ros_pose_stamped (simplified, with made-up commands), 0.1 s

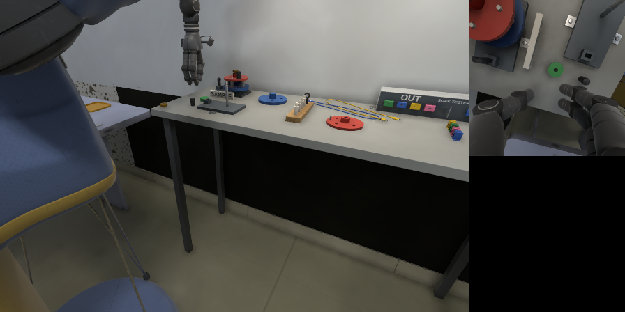R 683 234 939, 0 0 -100, -87 -49 0, 45, tips 0 -34 177, 15 33 178, -15 33 178. Base. Camera 34 -637 1152, 62 62 -48, 70 -71 -2
pose: {position: {x: 0.6834, y: 0.2336, z: 0.9386}, orientation: {x: -0.864, y: 0.504, z: 0.002, w: 0.001}}
gripper: {position: 0.0447}
thumb: {thumb_x: 0.0000, thumb_y: -0.0344, thumb_z: 0.1766}
index: {index_x: 0.0152, index_y: 0.0327, index_z: 0.1780}
middle: {middle_x: -0.0152, middle_y: 0.0327, middle_z: 0.1780}
base: {forward: 0.0000, left: 0.0000, turn_left: 0.000}

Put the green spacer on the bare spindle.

pose: {position: {x: 0.6833, y: 0.2234, z: 0.9395}, orientation: {x: -0.806, y: 0.592, z: 0.002, w: -0.002}}
gripper: {position: 0.0452}
thumb: {thumb_x: 0.0000, thumb_y: -0.0342, thumb_z: 0.1772}
index: {index_x: 0.0152, index_y: 0.0334, index_z: 0.1783}
middle: {middle_x: -0.0152, middle_y: 0.0334, middle_z: 0.1783}
